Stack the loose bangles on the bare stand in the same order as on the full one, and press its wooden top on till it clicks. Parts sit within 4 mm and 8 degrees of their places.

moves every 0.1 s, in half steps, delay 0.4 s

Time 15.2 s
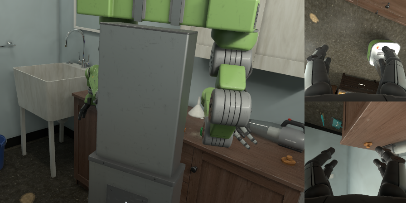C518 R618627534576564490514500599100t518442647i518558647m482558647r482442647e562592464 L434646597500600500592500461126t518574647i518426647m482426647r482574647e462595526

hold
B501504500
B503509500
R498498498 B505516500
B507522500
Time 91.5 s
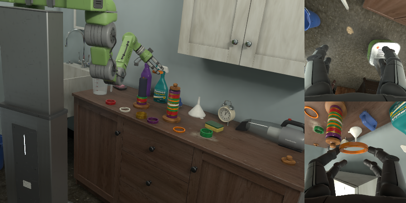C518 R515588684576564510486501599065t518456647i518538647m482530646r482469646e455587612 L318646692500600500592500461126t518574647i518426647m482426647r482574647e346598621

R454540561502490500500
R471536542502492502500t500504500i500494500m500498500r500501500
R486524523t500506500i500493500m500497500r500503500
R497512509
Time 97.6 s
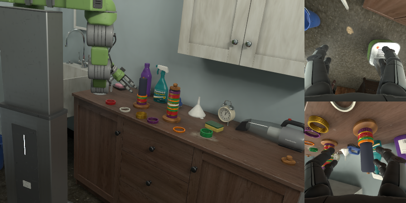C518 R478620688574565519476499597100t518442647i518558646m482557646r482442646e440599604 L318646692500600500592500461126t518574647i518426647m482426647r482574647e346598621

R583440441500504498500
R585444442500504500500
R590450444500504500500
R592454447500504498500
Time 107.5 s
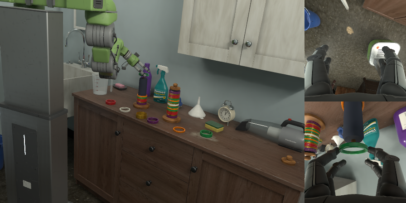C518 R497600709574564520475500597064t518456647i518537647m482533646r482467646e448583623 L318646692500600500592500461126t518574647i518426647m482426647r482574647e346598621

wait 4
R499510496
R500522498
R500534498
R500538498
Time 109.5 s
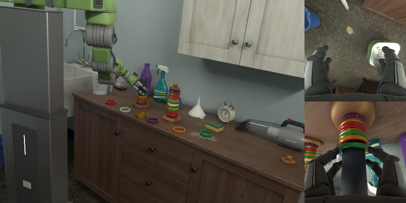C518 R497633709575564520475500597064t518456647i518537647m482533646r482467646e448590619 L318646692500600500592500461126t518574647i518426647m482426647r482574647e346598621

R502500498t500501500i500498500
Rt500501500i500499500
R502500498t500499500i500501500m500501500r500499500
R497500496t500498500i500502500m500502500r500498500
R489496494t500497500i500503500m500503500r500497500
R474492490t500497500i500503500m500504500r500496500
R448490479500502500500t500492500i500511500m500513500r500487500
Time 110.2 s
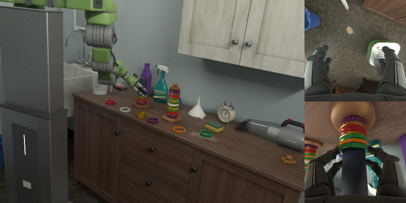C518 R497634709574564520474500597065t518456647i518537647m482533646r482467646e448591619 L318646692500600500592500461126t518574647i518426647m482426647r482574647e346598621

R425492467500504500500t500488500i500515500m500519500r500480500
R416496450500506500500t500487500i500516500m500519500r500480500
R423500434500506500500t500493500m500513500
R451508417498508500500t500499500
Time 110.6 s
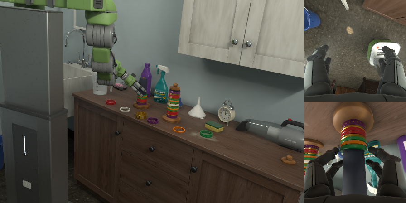C518 R493633708574564520474500597072t518452647i518540647m482537646r482463646e447591618 L318646692500600500592500461126t518574647i518426647m482426647r482574647e346598621

R485516405498508500500t500502500r500498500
R519520399500508500500i500501500
R543522397500508500500
R560522402500508500500
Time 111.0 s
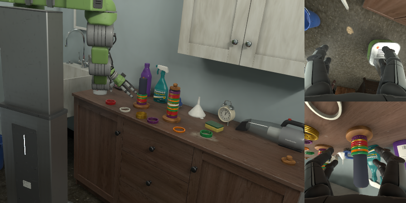C518 R476633694575564517478500598101t518440647i518557647m482557646r482442647e440598607 L318646692500600500592500461126t518574647i518426647m482426647r482574647e346598621

R569524409498508500500
R569526419498508500500
R563524430500506498500
R546520449500504498500
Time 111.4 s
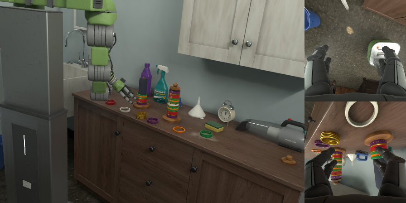C518 R481637676575564514482500598100t518442647i518558647m482558646r482442647e442605594 L318646692500600500592500461126t518574647i518426647m482426647r482574647e346598621

R531514468
R516506485500502500500
hold
hold
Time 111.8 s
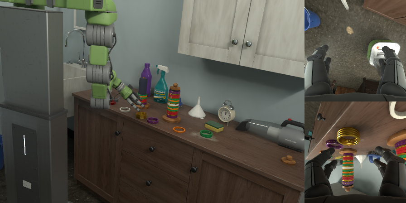C518 R494642661576565510486500599100t518442647i518558647m482558646r482442647e446610579 L318646692500600500592500461126t518574647i518426647m482426647r482574647e346598621

hold
hold
hold
hold
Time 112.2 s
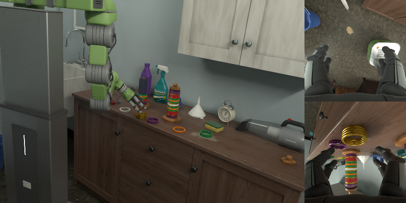C518 R497644658576565510487500599100t518442647i518558647m482558646r482442647e447611575 L318646692500600500592500461126t518574647i518426647m482426647r482574647e346598621

R506510499t500506500i500495500m500494500r500505500
R510522500t500511500i500489500m500488500r500511500
R512528500t500511500i500489500m500487500r500512500
R510526500t500508500i500489500m500487500r500512500
R506522499i500490500m500495500r500511500
R504518497t500504500i500495500m500495500r500505500
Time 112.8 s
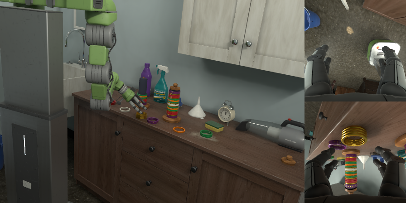C518 R497645658576565509487500599095t518445647i518555647m482555646r482444647e447611575 L318646692500600500592500461126t518574647i518426647m482426647r482574647e346598621

R502508498t500505500i500495500m500496500r500504500
Rt500497500r500503500
Rt500502500i500490499m500490499r500510499
Rt500507499i500484498m500485498r500516498
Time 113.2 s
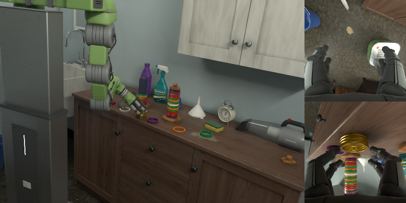C518 R499650659576565509487500599071t518455647i518542647m482543646r482458647e447612576 L318646692500600500592500461126t518574647i518426647m482426647r482574647e346598621

Rt500510499i500484497m500485498r500516497
Rt500511499i500485498m500488499r500512498
Rt500506500i500491499m500499501r500501501
Rt500501500i500498500m500509502r500490502
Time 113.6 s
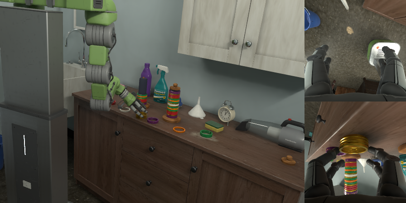C518 R499651659576565510487500599065t518456647i518537647m482535646r482465646e447612575 L318646692500600500592500461126t518574647i518426647m482426647r482574647e346598621

R500496498
R500486498
R502470500
R501444506
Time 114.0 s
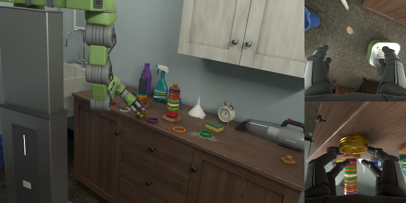C518 R499651659576565510487500599064t518456647i518536647m482526646r482474646e447612575 L318646692500600500592500461126t518574647i518426647m482426647r482574647e346598621

R500420514500498498500t500503500i500496500r500501500
R501402526500496498500t500504500i500495500m500499500r500502500
R500396536500496500500m500498500
R499394543500496500500
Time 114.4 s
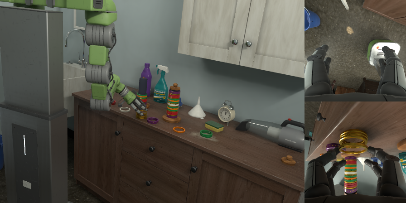C518 R499645659576565510487500599065t518456647i518537647m482533647r482467646e447611576 L318646692500600500592500461126t518574647i518426647m482426647r482574647e346598621

R500396547500496500500t500503500i500495499m500499500
R501400553500494500500m500501500
R500402559500494500500t500502500r500499500
R498410569502494500500i500496499
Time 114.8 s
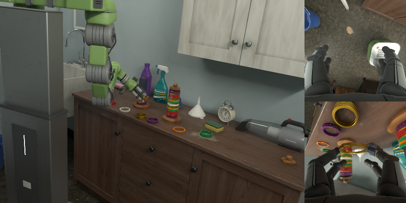C518 R499624666576564512484500599065t518456647i518537647m482532647r482469646e447607585 L318646692500600500592500461126t518574647i518426647m482426647r482574647e346598621

R495420578502494500500m500501500
R494438590500494500500
R493458597500494500500
R494490594m500501500
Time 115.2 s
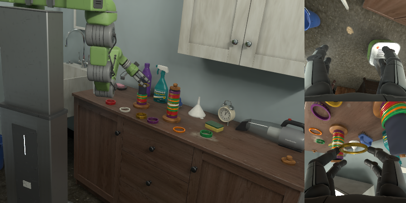C518 R499606677575564514481501598065t518456647i518537647m482532647r482469646e448601597 L318646692500600500592500461126t518574647i518426647m482426647r482574647e346598621

R496516582502496500500
R498528557i500496500
R500524533502496502500
R500516510502496502500t500503500i500495500m500499500r500501500
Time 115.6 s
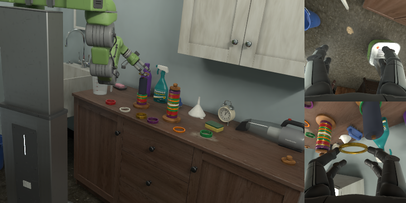C518 R497595697575564517477501597065t518456647i518537646m482533647r482468646e448589615 L318646692500600500592500461126t518574647i518426647m482426647r482574647e346598621

hold
hold
hold
Ri500496500r500499500
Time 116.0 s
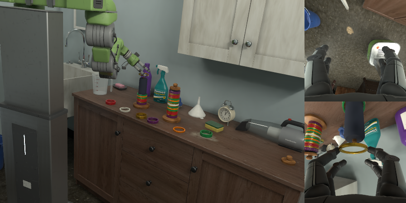C518 R497600709575564518476501597065t518456647i518537647m482533647r482468646e448583623 L318646692500600500592500461126t518574647i518426647m482426647r482574647e346598621

hold
Rt500502500m500501500
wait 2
R500498498
Ri500496499
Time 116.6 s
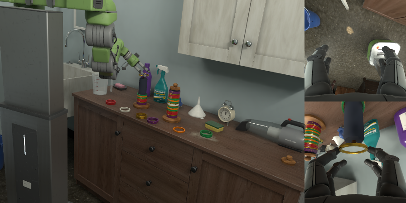C518 R497600708574564519475500597065t518456647i518537647m482533647r482468646e448584623 L318646692500600500592500461126t518574647i518426647m482426647r482574647e346598621

Rt500503500i500495499m500499500
Rr500501500
hold
hold
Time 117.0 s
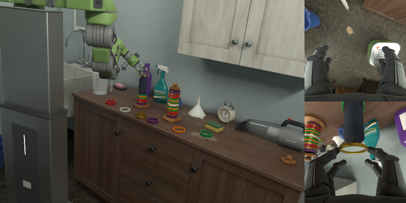C518 R497600708574564519475500597065t518456647i518537647m482533647r482468646e448584623 L318646692500600500592500461126t518574647i518426647m482426647r482574647e346598621

Ri500496500
Rr500499500
Rt500502500m500501500
hold
Ri500496499
hold
R501500496t500503500i500495499m500499500r500501500
R502508498t500504500m500498500
R502518498r500502500
R502530498r500501500
R502538498t500503500
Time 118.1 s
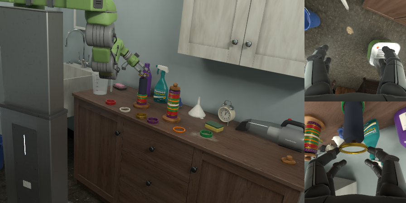C518 R497600709574564519475500597065t518456647i518537647m482533647r482468646e448584623 L318646692500600500592500461126t518574647i518426647m482426647r482574647e346598621

R502546498i500496500m500501500r500499500
R502552498
R501570496t500502500
R501582496m500501500
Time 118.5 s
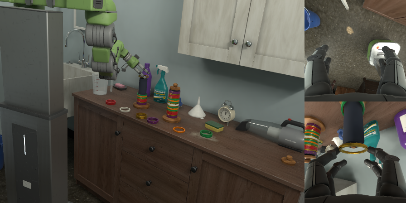C518 R497604709574564519475500597065t518456647i518537647m482532647r482469646e448585622 L318646692500600500592500461126t518574647i518426647m482426647r482574647e346598621

R501580496
R500566498
R500546498m500501500
R499528496
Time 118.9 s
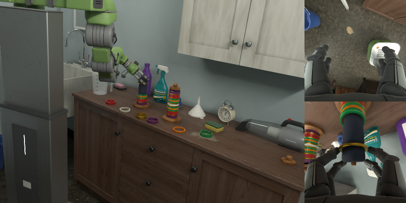C518 R497616709574564519475500597065t518456647i518537647m482532647r482468646e448588620 L318646692500600500592500461126t518574647i518426647m482426647r482574647e346598621

R501512496
Rt500503500m500499500
hold
Ri500495499
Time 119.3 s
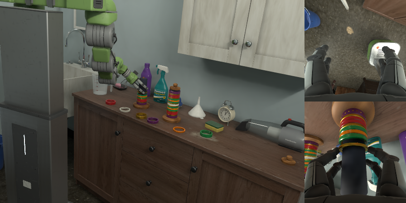C518 R497631709574564519475500597065t518456647i518537647m482533647r482468646e448590619 L318646692500600500592500461126t518574647i518426647m482426647r482574647e346598621

Rt500502500i500496500
Rt500501500i500499500
R500500498t500499500i500501500m500501500
Rt500498500i500501500m500502500r500498500
Rt500498500i500502500m500503500r500497500
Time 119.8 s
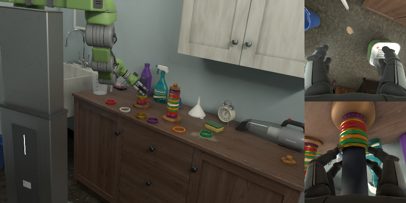C518 R497632709574564519475500597065t518456647i518537647m482532647r482468646e448590619 L318646692500600500592500461126t518574647i518426647m482426647r482574647e346598621

R491494495t500497500i500503500m500504500r500496500
R476492490t500494500i500508500m500508500r500492500
R452492480t500490500i500513500m500517500r500482500
R432496469t500486500i500517500m500521500r500478501
R421508457t500490500
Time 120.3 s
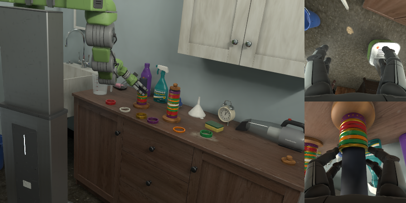C518 R497632709574564519475500597069t518454647i518539647m482534647r482467646e448590619 L318646692500600500592500461126t518574647i518426647m482426647r482574647e346598621

R421524443t500496500r500491500
R433540431t500501499i500503499
R446550424t500503500
R462554425m500501500
